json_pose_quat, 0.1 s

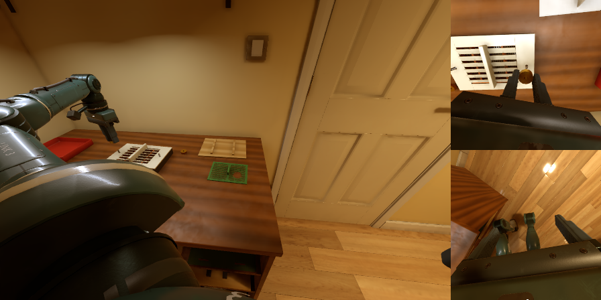R 384 -162 167, 0 0 -100, 0 -100 0, 110. L 144 769 106, 0 0 -100, -36 93 0, 27. Base. Head 45 34. Camera 92 63 413, 59 58 -56, 71 -71 0
{"right": {"position": [0.384, -0.162, 0.167], "rotation": [0.000, -1.000, 0.001, 0.000], "gripper": 0.110}, "left": {"position": [0.144, 0.769, 0.106], "rotation": [0.001, 0.184, -0.983, -0.001], "gripper": 0.027}, "base": [0.000, 0.000, 0.000], "head": [0.784, 0.595]}

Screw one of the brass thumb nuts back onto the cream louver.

{"right": {"position": [0.384, -0.163, 0.167]}, "left": {"position": [0.146, 0.773, 0.107], "rotation": [0.001, 0.201, -0.979, -0.001], "gripper": 0.021}}
